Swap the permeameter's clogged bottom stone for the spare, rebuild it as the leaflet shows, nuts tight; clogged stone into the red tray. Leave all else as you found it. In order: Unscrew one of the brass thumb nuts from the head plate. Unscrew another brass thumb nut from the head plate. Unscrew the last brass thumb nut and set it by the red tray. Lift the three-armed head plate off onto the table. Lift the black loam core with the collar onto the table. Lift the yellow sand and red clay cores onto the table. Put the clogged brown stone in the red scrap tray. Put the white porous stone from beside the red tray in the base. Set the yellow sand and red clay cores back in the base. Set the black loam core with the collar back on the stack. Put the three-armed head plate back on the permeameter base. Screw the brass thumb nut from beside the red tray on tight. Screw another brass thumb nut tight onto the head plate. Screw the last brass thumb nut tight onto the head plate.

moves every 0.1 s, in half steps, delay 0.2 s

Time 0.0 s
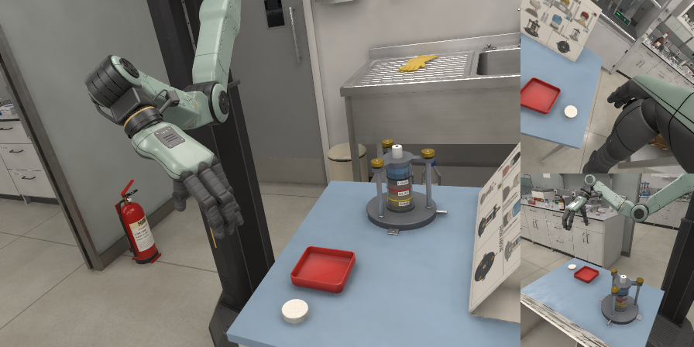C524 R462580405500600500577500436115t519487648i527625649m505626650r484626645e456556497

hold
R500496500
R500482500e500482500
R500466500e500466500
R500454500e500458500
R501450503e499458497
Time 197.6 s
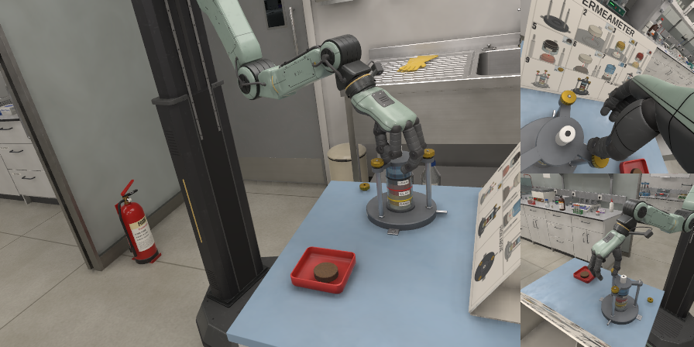C524 R555596454500600500555501416036t528530649i531586650m508585649r487548580e487557545

R455500524t492500500
R482500542t497497500
R511500545t500495500
R519500535
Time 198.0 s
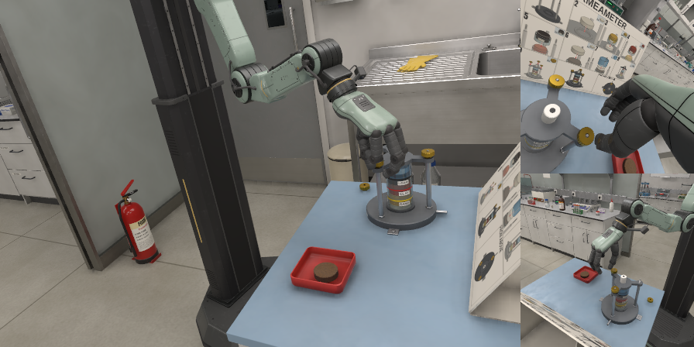C524 R547596458500600500555500417035t518531648i531586650m508585649r487548580e482560550

R507502522t505496500
R495500509t506500500
R488498498
R489500494t500501500
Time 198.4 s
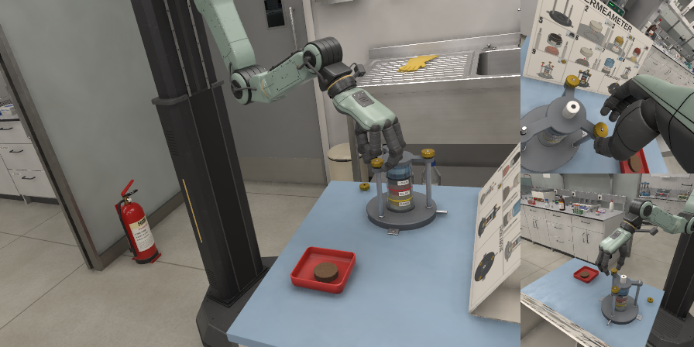C524 R549596463500600500555500417041t520526648i531586650m508585649r487548580e481562554

R496500494
R501500498
hold
hold
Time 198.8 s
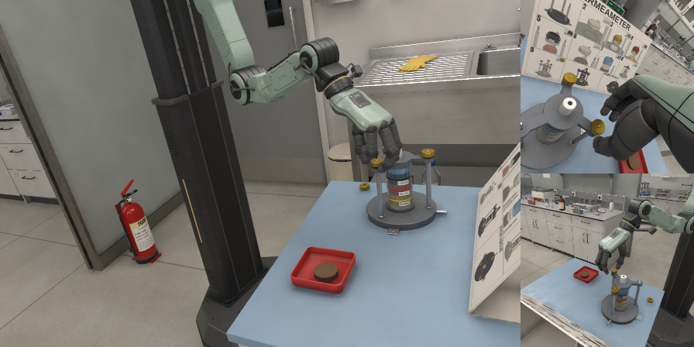C524 R547596462500600500555500417040t520526648i531586650m508585649r487548580e481561553

R512500502
R525500501
R534500500
R539500497t501502500
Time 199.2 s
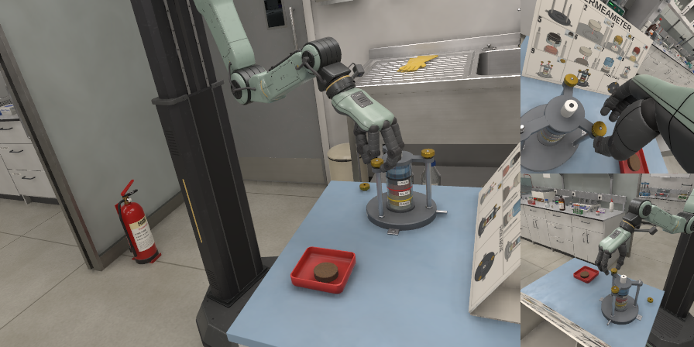C524 R550596462500600500555500417042t519524648i531586650m508585649r487548580e482561553

R540500485t502506500
R529500468t502509500
R510498455t500511499
R488500451t497510499
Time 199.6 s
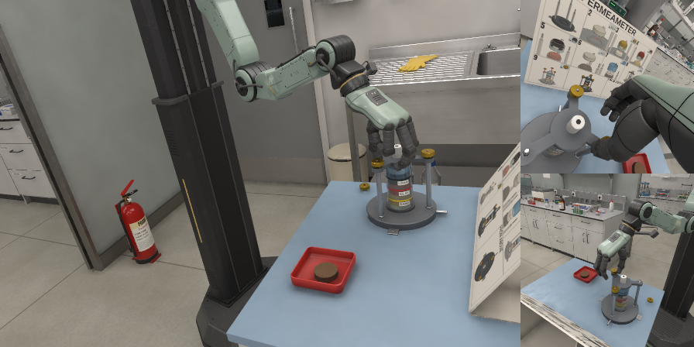C524 R558596459500600500555501417043t523523649i531586650m508585649r487548580e487558549

R462500465t494507499
R449498488t496501500
R455498518t499497500
R471500538t500495500
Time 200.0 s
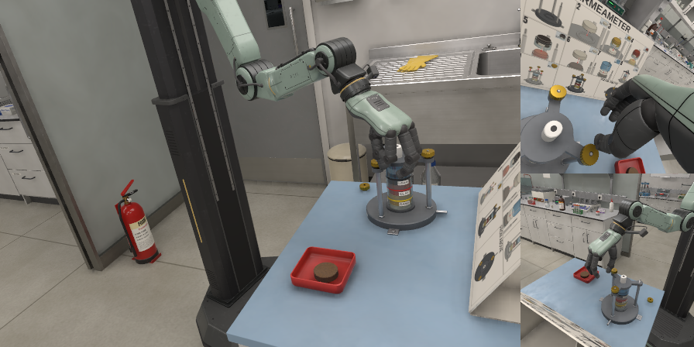C524 R551596453500600500555500417035t519532648i531586650m508585649r487548580e485558546

R497500542
R523500536t501497500
R539502523
R547500507t505502500
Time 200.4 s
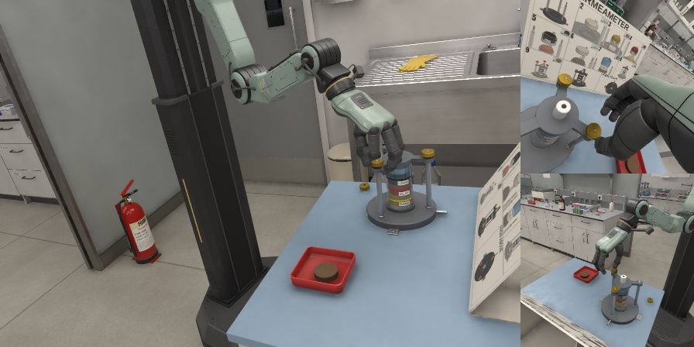C524 R549596461500600500555500417042t516524648i531586650m508585649r487548580e482561552

R542498485t506506500
R533498468t506510500
R512498455t501512500
R490500452t498510499
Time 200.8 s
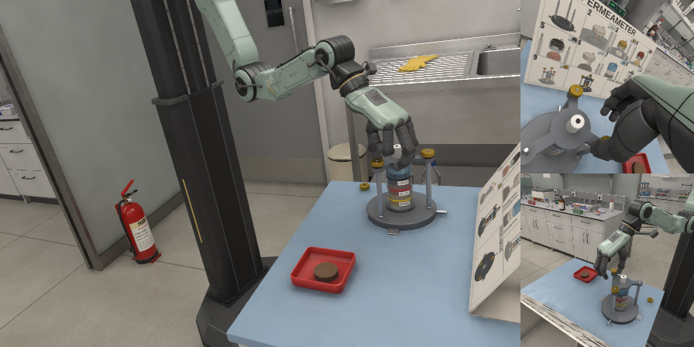C524 R558596459500600500555500417042t524524649i531586650m508585649r487548580e486558549

R464500465t496506499
R449498488t496501499
R456498516t497497500
R473500539t498495500
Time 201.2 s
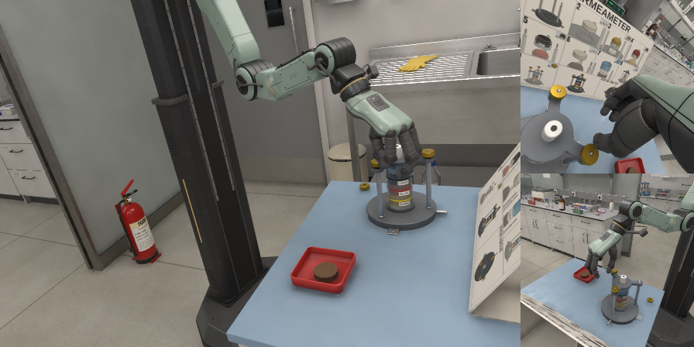C524 R550596453500600500555500417035t521531648i531586650m508585649r487548580e485558546

R499500542
R522500538t501496501
R539500523
R547500507t504501500
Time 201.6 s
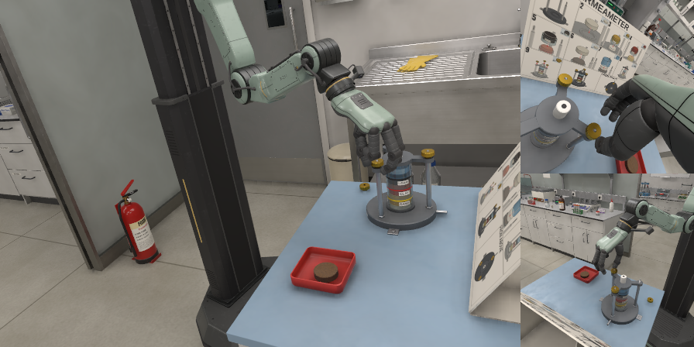C524 R549596461500600500555500417042t516524648i531586650m508585649r487548580e482561552

R542500485t505505500
R531498467t503508499
R510498455t500510499
R490500452t497509499
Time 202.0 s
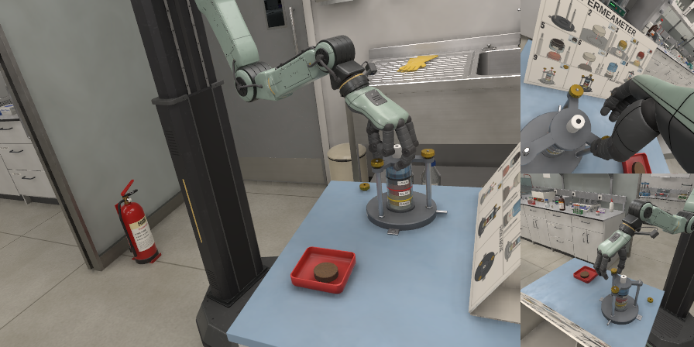C524 R558596459500600500555500417043t524524649i531586650m508585649r487548580e486558549

R464498463t494507499
R450498486t495502500
R456498516t497498500
R473500539t499496500
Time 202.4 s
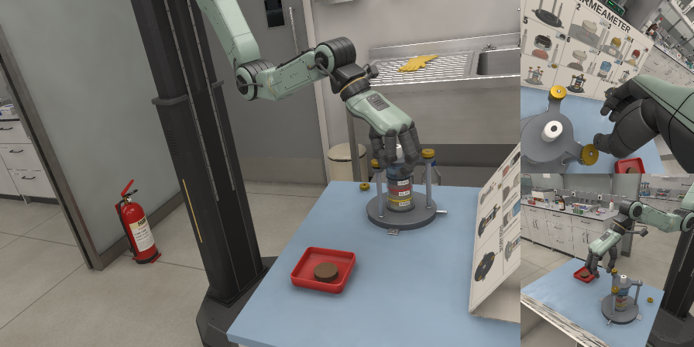C524 R551596453500600500555500417035t520531648i531586650m508585649r487548580e485558546

R499500544
R522502540
R531502531t503499501
R525500524t503500500i500499500m500499500
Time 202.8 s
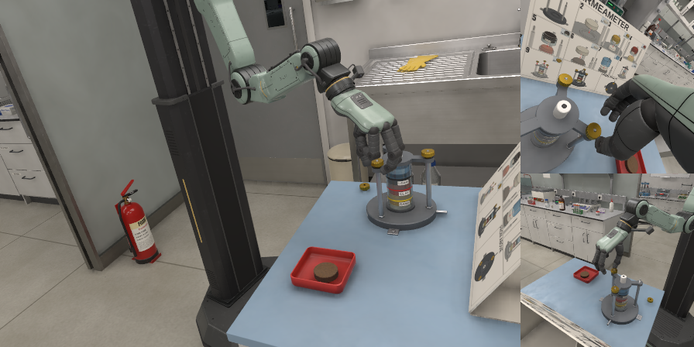C524 R549596461500600500555500417041t516525648i531586650m508585649r487548580e482561553

R499502515t502505500
R476504506500504500500t501515497i499494499m500494499r500500497
R478502501500528500500t502524495i499489498m500490497r500500496
R492500499500552500500t500499500i500501500m500501500r500500501
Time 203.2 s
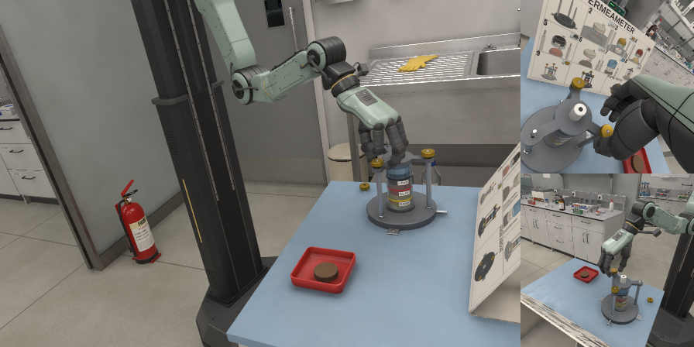C524 R549597465500600500552500414030t520533647i530582649m508582649r487549578e481562555

R502500501500562500500t500491502i501504501r500500502
R505500498500544500500t500488502i501506501m500507502
R505500498500518500500t500494501i500502501m500502501
Rt500499500
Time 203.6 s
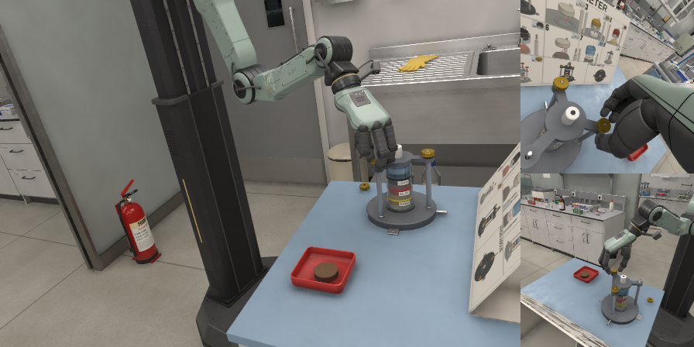C524 R549597465501600500520500402036t520528649i531584650m508584649r487549579e484562557

R497498501t500503500
Rt500506500i500496500m500497500
Ri500494500m500495500
Rt500505500i500494500
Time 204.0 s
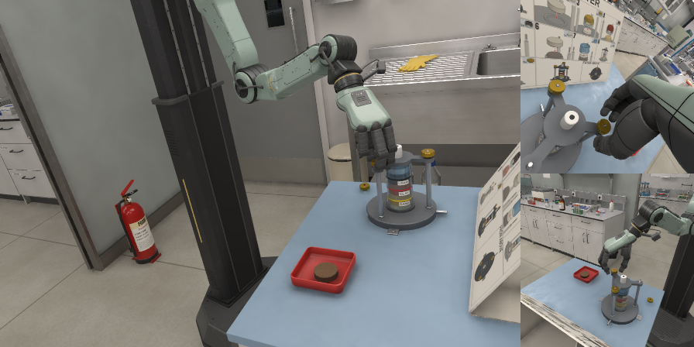C524 R548597465501600500518500402033t520530649i531583650m508583650r487549579e484562557

Rt500504500i500494500m500495500
Rt500504500i500495500m500495500
Rt500504500
Rt500508498i499495498m500497499r500500499
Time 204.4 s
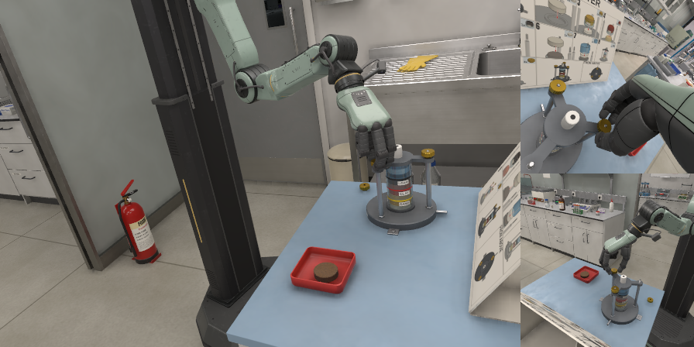C524 R549597465500600500518500402022t520535649i531576651m508576650r487549579e484562557

Rt501517495i499490497m500494497r500500497
Rt501519494m500493497r500500496
R500500500500502500500i499489497m500492497
R500500500500524500500t501516495i498490497m500493498r500500497
R501500498500552500500t501514496i498491497m500494498r500500497
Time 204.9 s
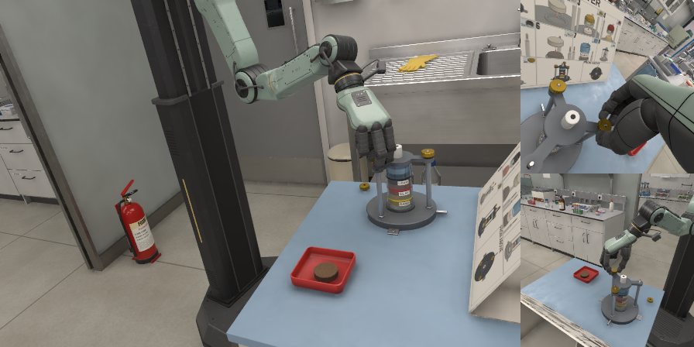C524 R549597465500600500518500402018t520537648i531575650m508575649r487549576e484562557

R501500498499566502500r500500497
R502500501501574503500t503514496i498492498r500501497
R500500500502578501500r500501497
R500500500500580500500r500501497
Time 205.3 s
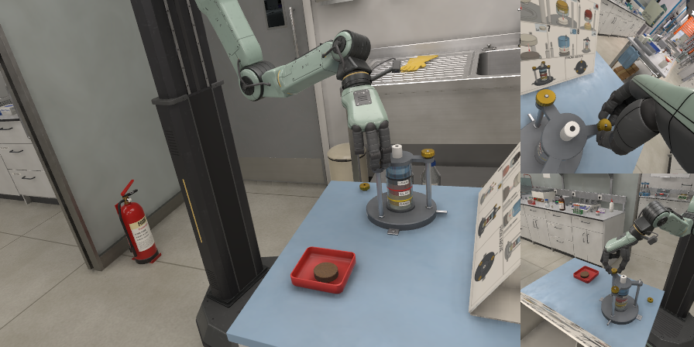C524 R549597465500600500471500404019t518537648i531574650m508575649r487549572e492558553

R500500500499580502500t504513497i499493498m499495498r500501497
R503500499501580503500t504512497i499494498
R500500500502560501500t504511497m500496498r500501498
R500498500502526501500t504510497r500502499
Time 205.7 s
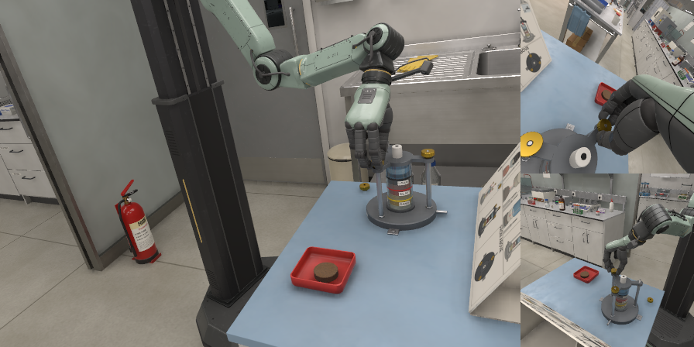C524 R549597465500600499422500438019t518537648i531574650m508576649r487550569e506548544

Rt505510498
R500498500500500500500t505511497m499495498
Rt505514497i498493498m499494498
Rt504514496
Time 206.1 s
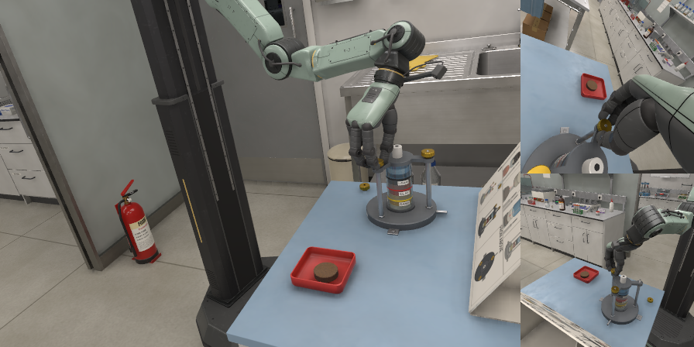C524 R549597465500600500415500447019t519536648i531574650m508576649r487552568e508545542

R500500500t502507498i499496499m500497499
R500500500500498500500t500499500i501500500m501500500
Rm501501500
R500500500500502500500t500499500i500501500
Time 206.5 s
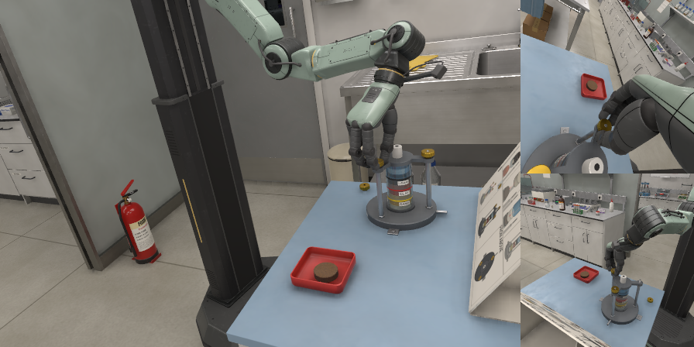C524 R549597465500600500415500447020t519536648i531575650m508576649r487552568e508546542

Rt500499500m500502500
R500500500500498500500t500498500i499502500m500502500
R500486500t500494500i500506500m500506500r500499501
R499466502t501493500i500509499m500507500r500498505
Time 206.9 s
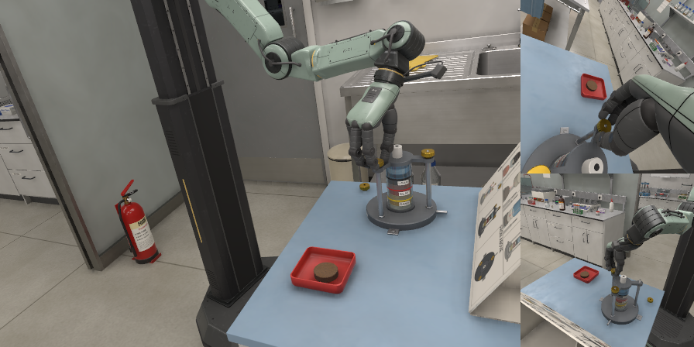C524 R549597465500600500415500447023t519535648i531576650m508577649r487552568e508546542

R499458502500490500500t501496500i500506499m500505500r500497508
R500464504500474500500i500503500r500497508
R501470509500466500500r500499506
R499474515500464500500r500499504
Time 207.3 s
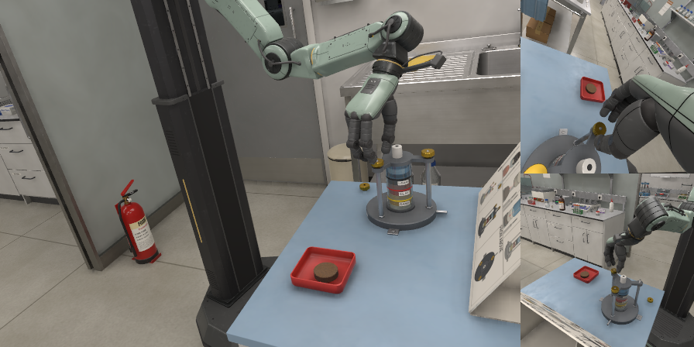C524 R549590465500600500419500441036t519529648i531584649m509584649r487549574e507547543

R497476520500464500500r500500503
R497480525500464500500
R500486528500464500500
R500490530500464500500
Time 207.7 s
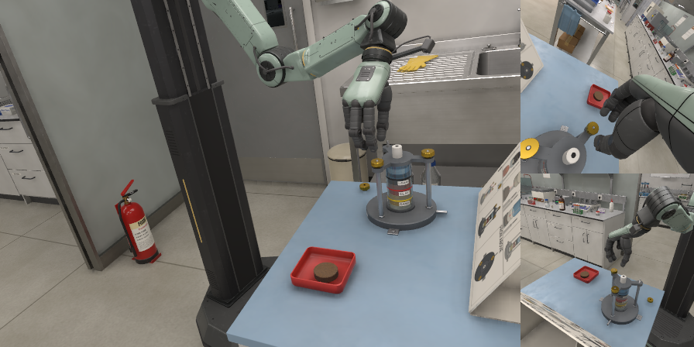C524 R549584469500600500441500419036t519529648i531584650m509584649r487548579e501553550

R499494532500464500500
R499496532500464500500
R499500532500464500500
R499502532500464500500
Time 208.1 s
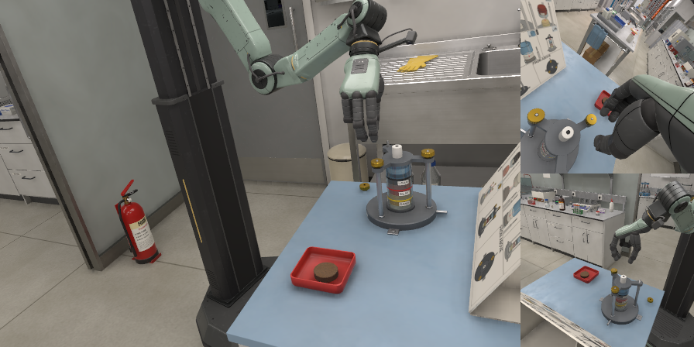C524 R549582475500600500462500407036t520529648i531584650m509584649r487548579e494559557

R499504532502464501500
R500506530502466501500
R500510530500466500500
R500512530500464500500
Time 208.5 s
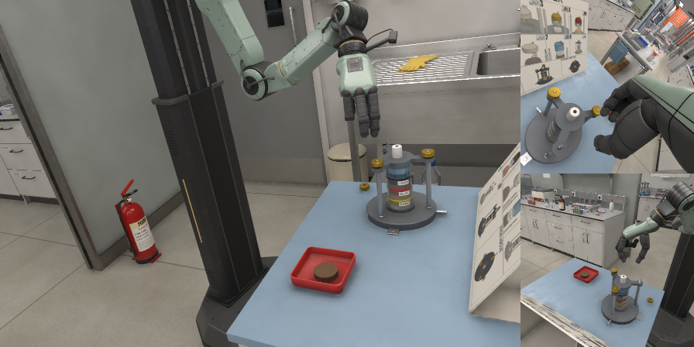C524 R549583483500600500493500400036t519529648i531584650m509584649r487548579e487563563

R498512529501464498500
R498514529501464498500
R499516527501464498500
R499518525500464500500
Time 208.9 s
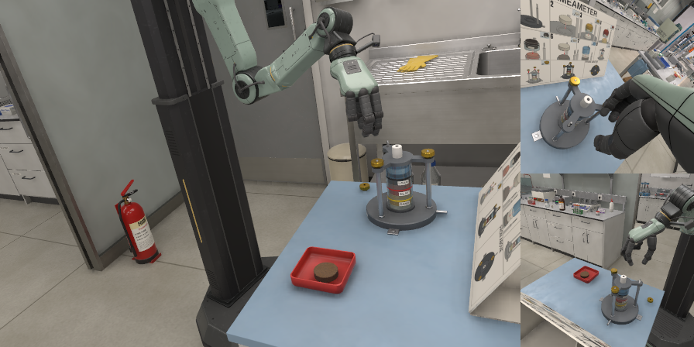C524 R548585489500600500517500401036t519529648i531584650m509584649r487548579e479566568

R499518525500464500500
R499520525501464498500
R500522523501464498500
R501522522500464500500
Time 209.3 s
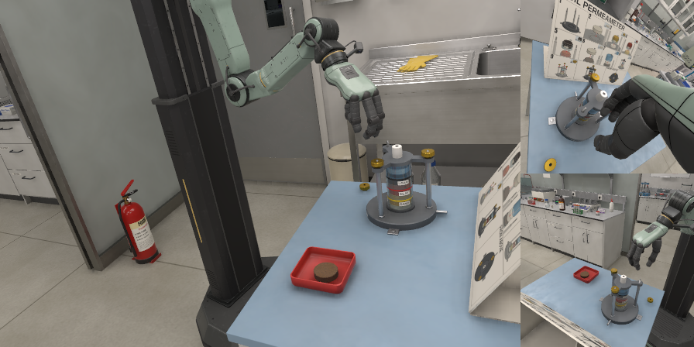C524 R548589494500600499544500410036t519529648i531584650m509584649r487548579e472567573

R499524521500466500500
R499524521503464499500
R499526519502464501500
R500526517500464500500
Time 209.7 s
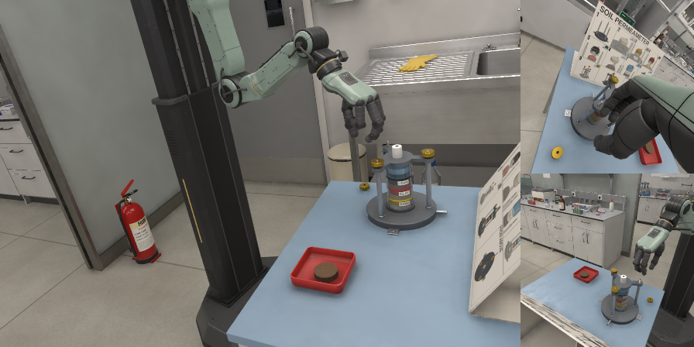C524 R548594499500600500566500425036t520529648i531584650m509584649r487548579e468568576

R498526516501464498500
R499528515501464498500
R499530515500466500500
R500528513500464500500
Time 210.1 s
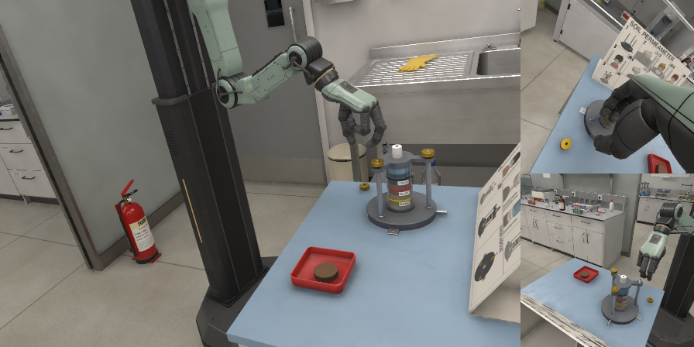C524 R548600503500600500585500447036t520529648i531584650m509584649r487548579e466568577

R500528511500464500500
R500530511500464500500
R498530510502464501500
R499530508502464501500
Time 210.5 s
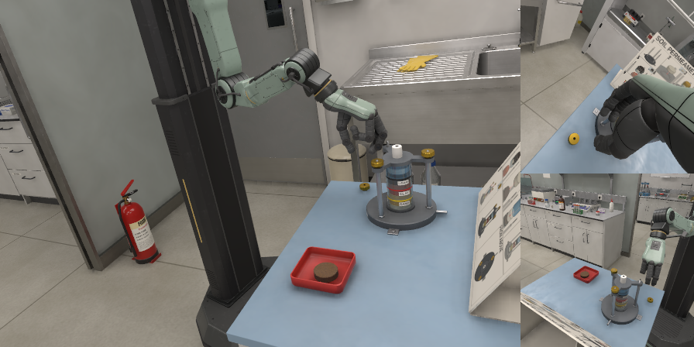C524 R548607506500600499597500475036t520529648i531584650m509584649r487548579e466568576

R500530506500466500500
R500532506500466500500
R500530504501464498500
R500530504500464500500
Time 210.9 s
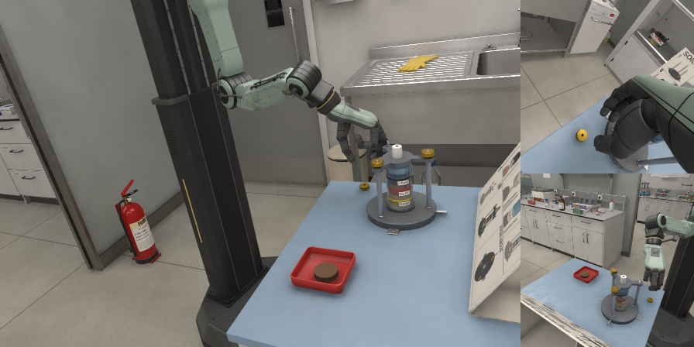C524 R548613508500600500600500499036t520529648i531584650m509584649r487548579e469567572

R499532504502464501500
R499530502502464501500
R500530500500464500500
R499530502500464500500
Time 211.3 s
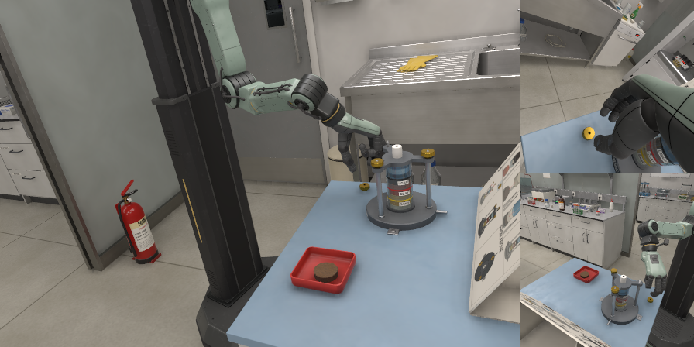C524 R548620509500600500596500527036t520529648i531584650m509584649r487548579e472566566

R499522502500474500500
R500510500
hold
hold
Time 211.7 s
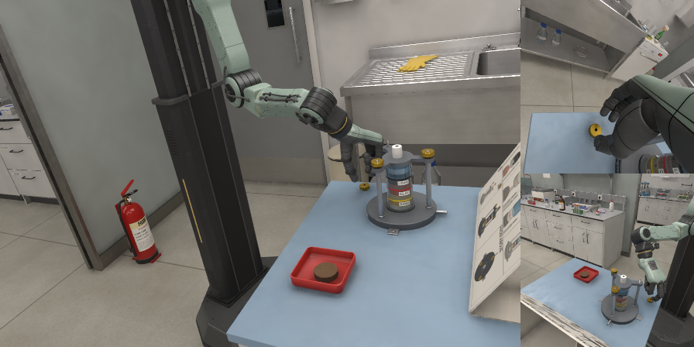C524 R548626509500600500588500547036t520529648i531584650m509584649r487548579e476565561

R501520503
R501540503
R501542503
R502532501
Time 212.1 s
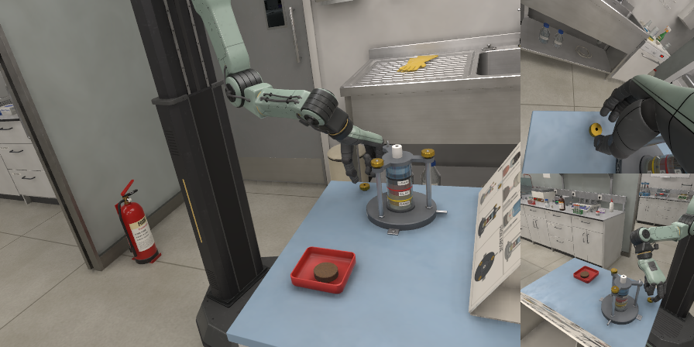C524 R548629509500600500588500547036t520529648i531584650m509584649r487548579e476565561

R502516501
R499504502
hold
Rt500501500i500498500m500499500
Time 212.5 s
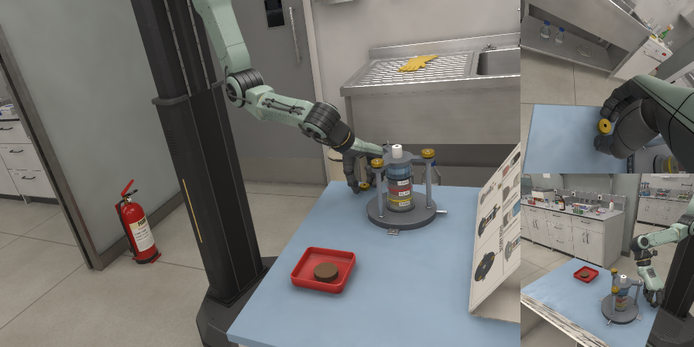C524 R549634509500600500588500547036t520529648i531584650m509584649r487548579e476564561

Rt500504500i500494500m500496500
hold
Rt500504500i500494499m500496500
Rt500504500m500496500
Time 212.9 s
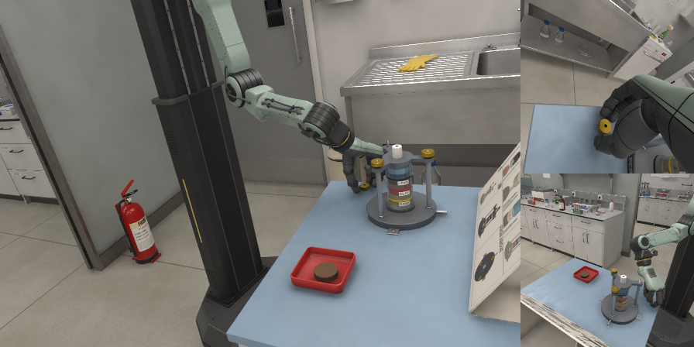C524 R548634510500600500588500547029t520532648i531579650m509581649r487548579e476565561

Ri500498500m500496500
Rt500508498i499496499m499497499
Rt502526491i498487496m499489495r500500497
Rt505539483i497480493m499483492r500500496
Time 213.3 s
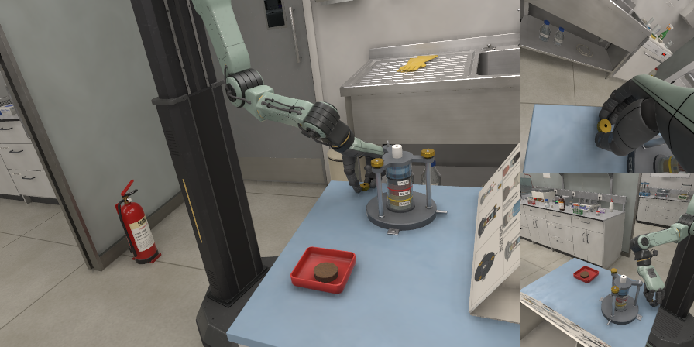C524 R548634510500600500588500547023t520535649i531576650m508577649r487548579e476565561

Rt505534486i497482494m499484493
Rt504531488i497482494r500500497
Rt504528489i497483494m499486494r500500497
Rt503524492i498486496m500488496r500500497
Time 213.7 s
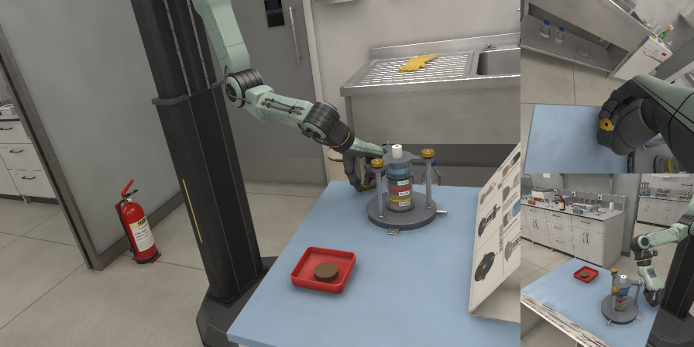C524 R548635510500600500588500547017t519539647i531575649m507575648r487548575e476565561

R501496498t503518494i498490497m501492498r500501497
R501480498500498500500t502513496i498492497m501495498r500501497
R501458498500496500500t502510497i498493498m500496498r500501497
R504436495500492500500t501506499i499495499m500497499r500501497
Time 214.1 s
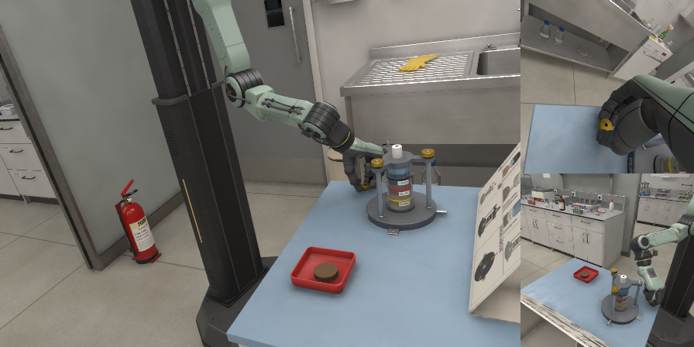C524 R549633509500600500588500548018t519538648i531575650m508576649r487549572e476564561

R508418490502490501500t501507498r500501497
R513408481502488501500t501512497i499492498m500495499r500501498
R519406471500486500500m500495498r500502499
R524408464502486501500m500494498
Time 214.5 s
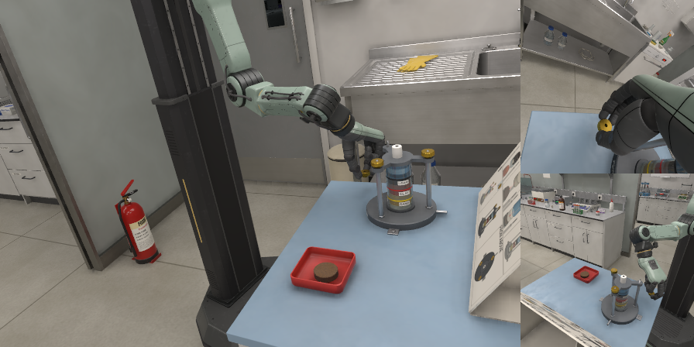C524 R550619508500600500585500553019t519537648i531575650m508576649r487550568e478563557

R528412459501486503500t501511497m500495498
R529420455501486503500t501510498
R530430453502488501500t501509498i499493498
R529446457500490500500i499494498m500496499
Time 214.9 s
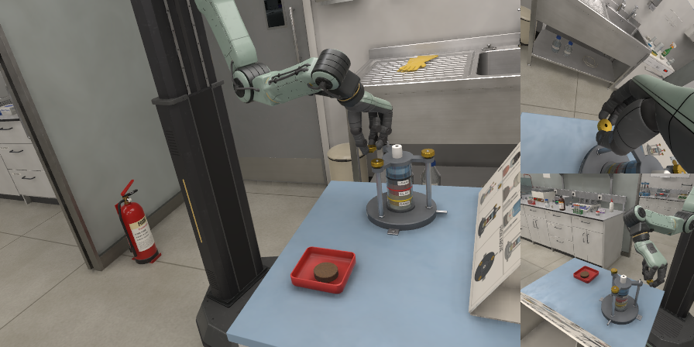C524 R556597499500600500578500563019t519537648i531575650m508576649r487552568e487556545

R525462462500492500500t502508498m500497499
R516486474500494500500t502507499i499496499
R509506486t501506499m500498499
R504510495t501506499
